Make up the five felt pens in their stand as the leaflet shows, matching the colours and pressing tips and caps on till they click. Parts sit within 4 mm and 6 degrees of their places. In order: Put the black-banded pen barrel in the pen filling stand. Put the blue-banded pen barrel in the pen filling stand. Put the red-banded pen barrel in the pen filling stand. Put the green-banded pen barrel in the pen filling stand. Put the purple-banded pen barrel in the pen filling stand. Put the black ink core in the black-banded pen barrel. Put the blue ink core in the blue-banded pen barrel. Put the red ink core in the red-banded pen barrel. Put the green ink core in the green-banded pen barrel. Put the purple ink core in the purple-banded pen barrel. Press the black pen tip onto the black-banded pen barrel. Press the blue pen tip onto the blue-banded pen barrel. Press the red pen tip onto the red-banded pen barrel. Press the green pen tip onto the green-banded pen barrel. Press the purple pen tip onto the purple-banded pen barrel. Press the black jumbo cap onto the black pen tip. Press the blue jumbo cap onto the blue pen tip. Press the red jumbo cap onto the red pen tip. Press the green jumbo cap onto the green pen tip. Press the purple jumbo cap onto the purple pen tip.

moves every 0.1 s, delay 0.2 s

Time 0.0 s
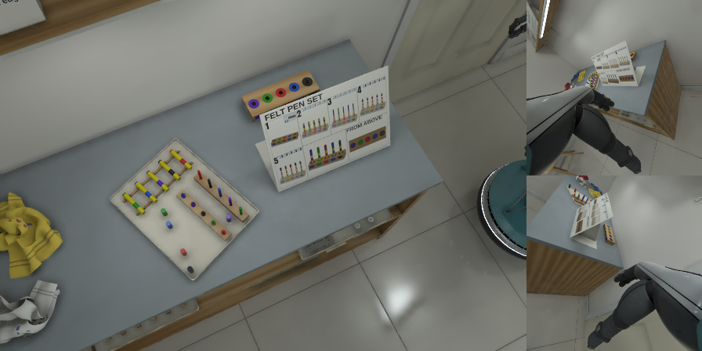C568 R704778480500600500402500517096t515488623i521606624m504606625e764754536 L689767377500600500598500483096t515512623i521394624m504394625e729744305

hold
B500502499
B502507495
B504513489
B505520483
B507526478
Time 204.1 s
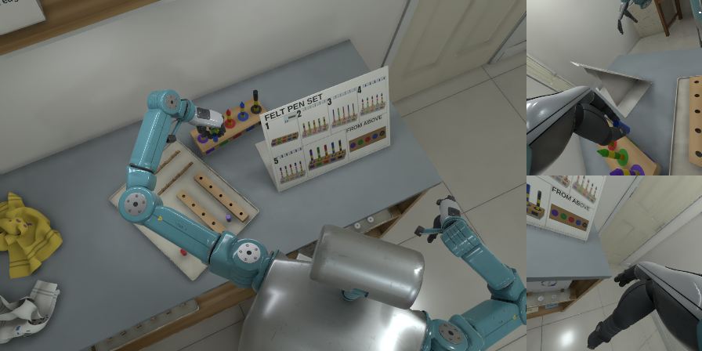C568 R625813344500600500539500592096t515488623i521606624m504606625e666804285 L464804409505600500402505483002t516465624i516440625m507455563e425772341

L527492547501498501500
L525496544501498501500
L522501538
L514505524501499501500
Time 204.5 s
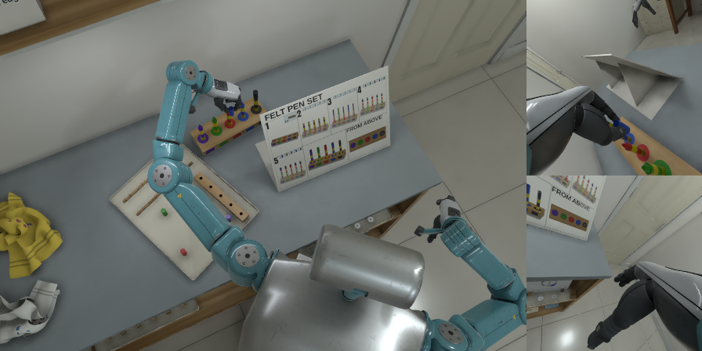C568 R625813344500600500539500592096t515488623i521606624m504606625e666804285 L477799432505600500402505480002t516465624i516440625m507455563e447773366

L506507511
L500506504
L499504502
hold
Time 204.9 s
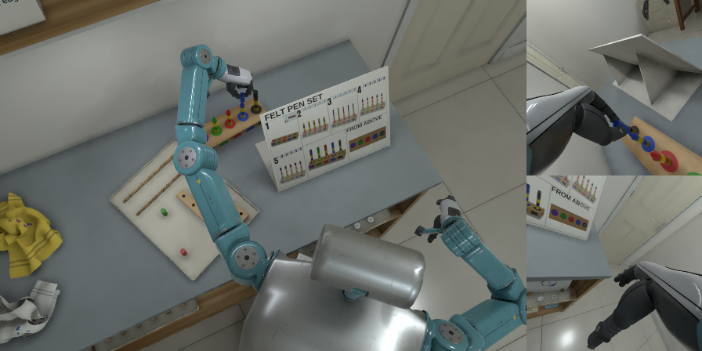C568 R625813344500600500539500592096t515488623i521606624m504606625e666804285 L483801440505600500402504479002t516465624i516440625m507455563e456771371

hold
hold
hold
hold
L499500500500500499500
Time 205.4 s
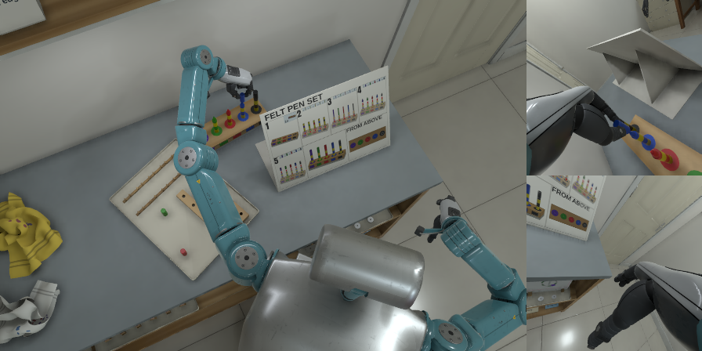C568 R625813344500600500539500592096t515488623i521606624m504606625e666804285 L483802441504600501402504479002t516465624i516440625m507455563e456772371

L498501500499500498500
L498502500498500498500
L499504501
L500505501t500483494
L500506500
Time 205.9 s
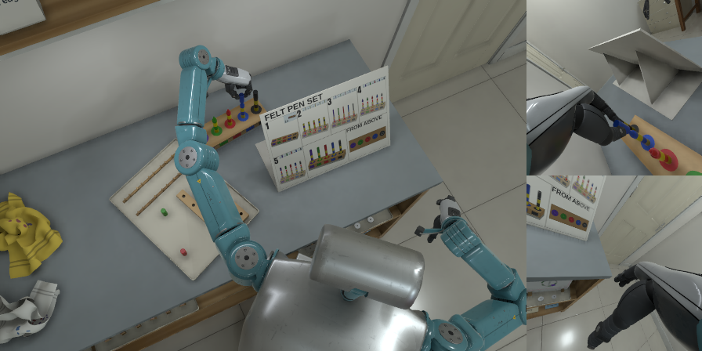C568 R625813344500600500539500592096t515488623i521606624m504606625e666804285 L482803441506600499402506479002t516465624i516440625m507455563e457772371

L500506500
L500506500
L500506500
L499505500
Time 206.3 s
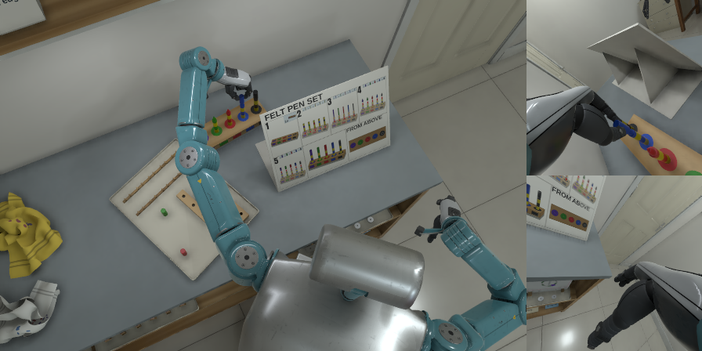C568 R625813344500600500539500592096t515488623i521606624m504606625e666804285 L482805441506600499402506479002t516465624i516440625m507455563e457773371

L499505500
L500506500
L500506500
L500506500
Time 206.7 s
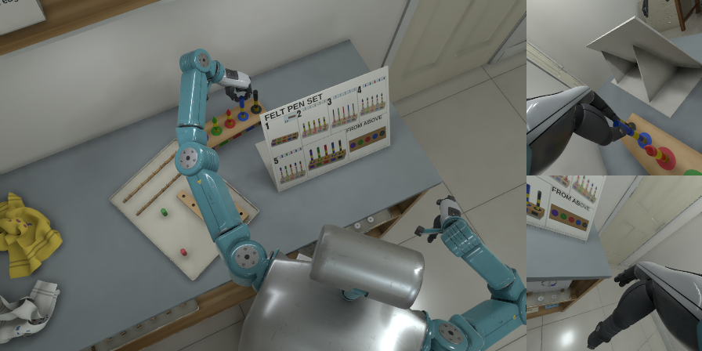C568 R625813344500600500539500592096t515488623i521606624m504606625e666804285 L482807441506600499402506479002t516465624i516440625m507455563e456774371

L500506500
L500507500
hold
hold
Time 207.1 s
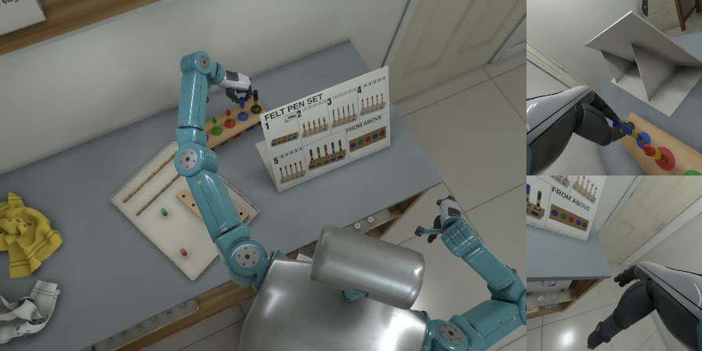C568 R625812343500600500539500592096t515488623i521606624m504606625e666804284 L482809441507600500402507479002t516464624i516440625m507455563e456775371

hold
L499504500t500491497i501509497
L499502500t500499500i500501500
L499501500t500501500i500499500
L499500500t500502500i500499500
Lt500502500i500498500
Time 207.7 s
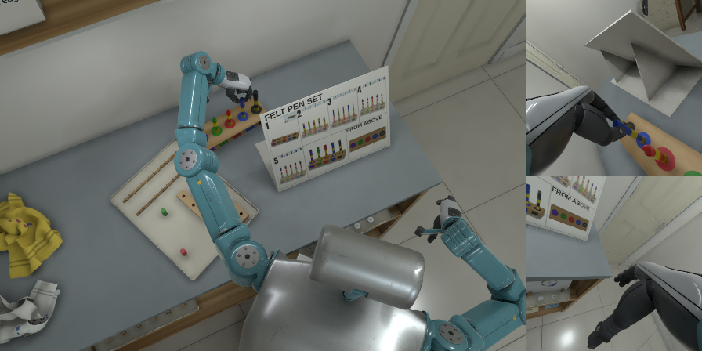C568 R625813343500600500539500592096t515488623i521606624m504606625e666804284 L482809441507600500402506479003t516465624i515439625m507455563e456775371

Lt500503500i500498500
Lt500504500i500496500
L500499500t500504500i500498500m500500502
L500493500t500503500m500500504
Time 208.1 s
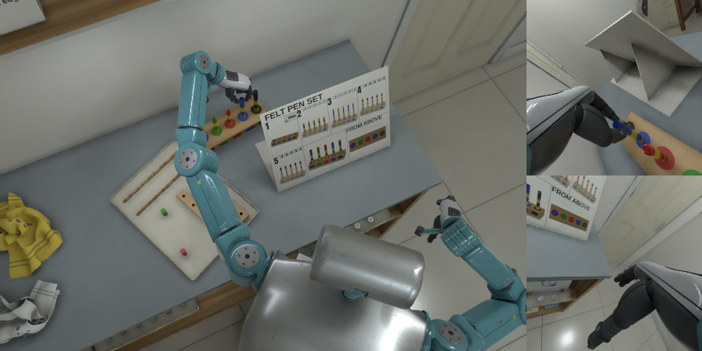C568 R625813344500600500539500592096t515488623i521606624m504606625e666804285 L482809441506600499402506479007t516468624i515436625m507455563e456775371

L499487497500501500500t500502500m500502507
L494485484500504500500m499501507
L488488469500506500500m499500504e464502478
L483494457500508500500m499499504
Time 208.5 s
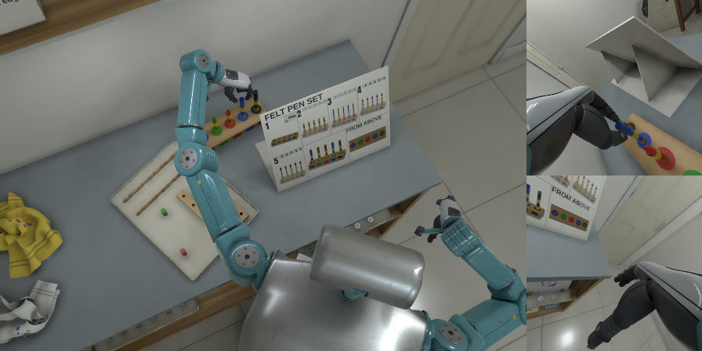C568 R625813344500600500539500592096t515488623i521606624m504606625e666804285 L482806441506600499402506480011t515471624i515434625m507456567e456774371

L481499449500509499500m500500502
L481502447500510499500m500500502
L481504446500510500500m500500502
L481505447499510500500
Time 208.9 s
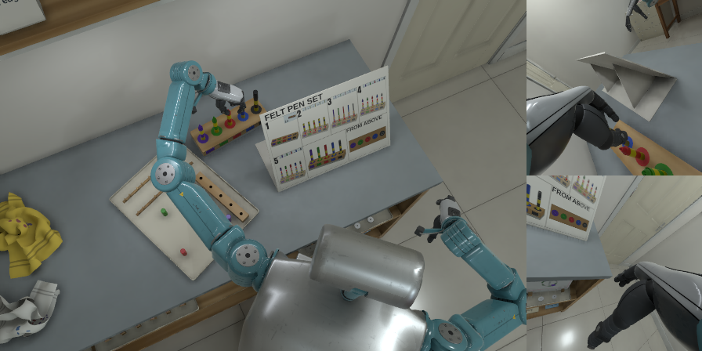C568 R625813344499600500538500592096t515488623i521606624m504606625e666804285 L476803424506600499401506490012t515472624i515434626m506457572e439776359

L481507447499511499500
L481508447499511499500
L480509447499510500500
L480509448499510500500e485483456
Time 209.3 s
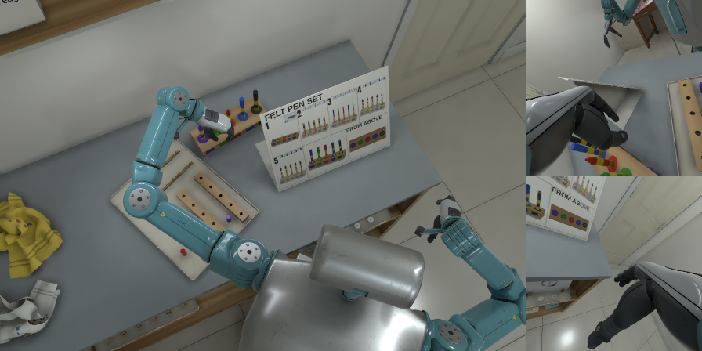C568 R625813344499600500539500592096t515488623i521606624m504606625e666804285 L468805401505600499400505505012t515472624i515434626m506457574e424772340

L481510448500510499500e488486454
L481511448500510499500
L481512448499510500500
L481513448499510500500
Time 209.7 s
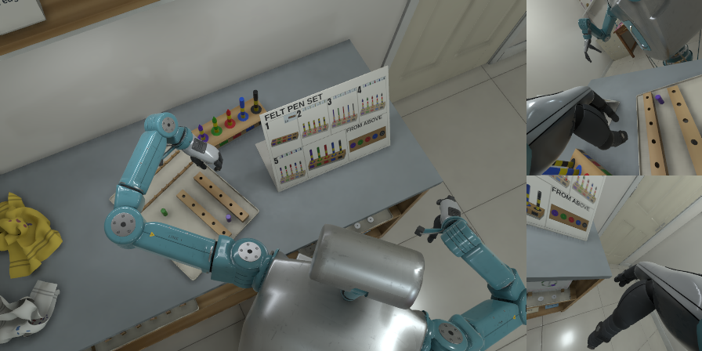C568 R625813344499600500539500592096t515488623i521606624m504606625e666804285 L460809379505600499402505519012t515472624i515434626m506457574e417765320

L481513448500510500500
L481514449500511500500
L481515450500511500500
L481517450499510500500
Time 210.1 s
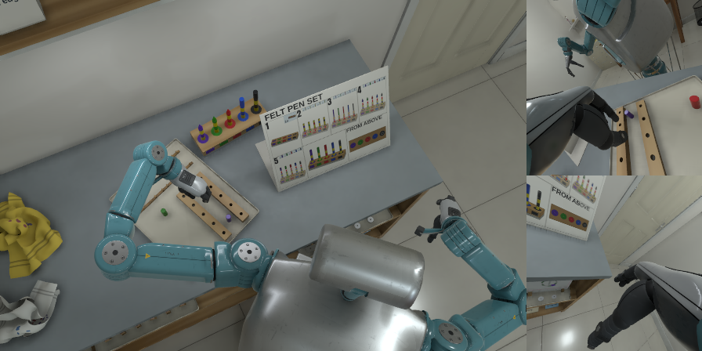C568 R625813344499600500539500592096t515488623i521606624m504606625e666804284 L452815357505600498406505533012t515472624i515434626m506457574e416760301

L482519451499509500500
L484520457500509500500
L487520465500508501500
L492517478499505501500
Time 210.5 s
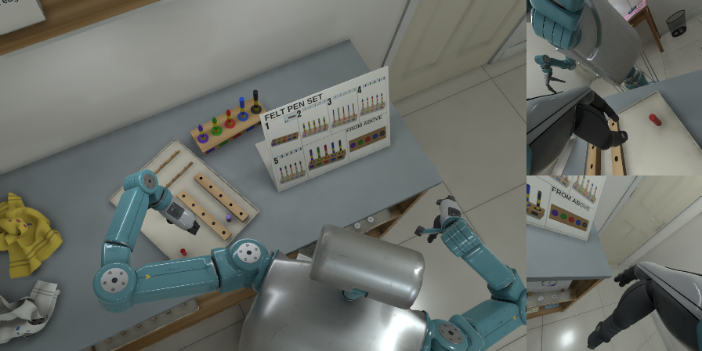C568 R625813344499600500539500592096t515488623i521606624m504606625e666804284 L444822335505600498412505546012t515472624i515434626m506457574e419757284

L497512490499503500500
L499506497
L499503500
hold
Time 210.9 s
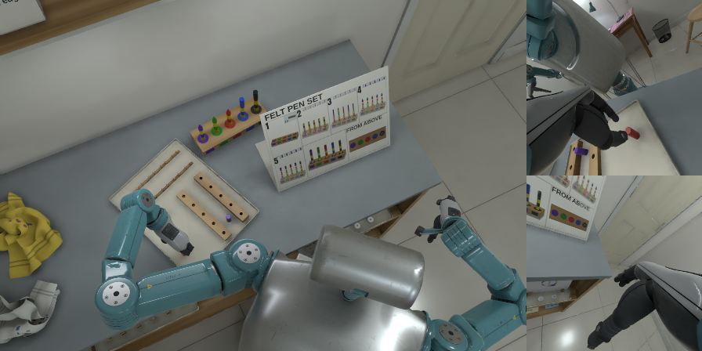C568 R625813344500600500539500592096t515488623i521606624m504606625e666804284 L440829325504600497416505554012t515472624i515434626m506457574e421758278

hold
hold
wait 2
L500508500
L500515500501501501500e498508502
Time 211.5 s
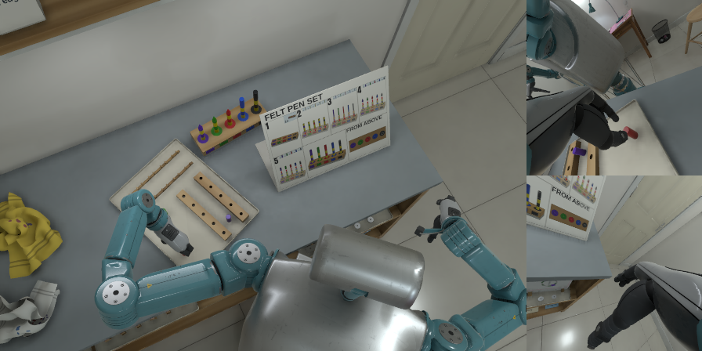C568 R625813344500600500539500592096t515488623i521606624m504606625e666804284 L440830325504600497416505554012t515472624i515434626m506457574e421758278

L500516500
L500514500
L500510500
L500505500
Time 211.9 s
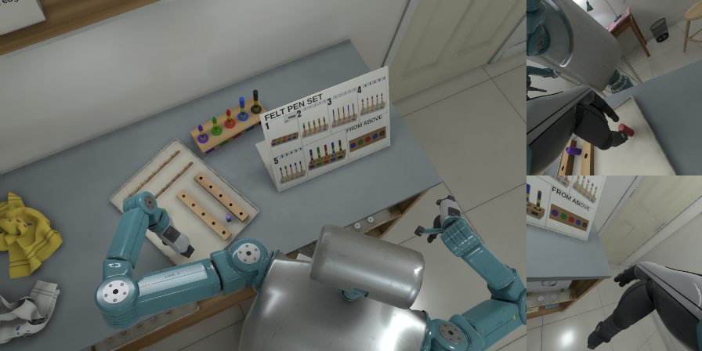C568 R625813344500600500539500592096t515488623i521606624m504606625e666804285 L440835325504600498416504555012t515472624i515434626m506457574e421760279

L500502500
hold
L500500500
Lt500497500i500503500
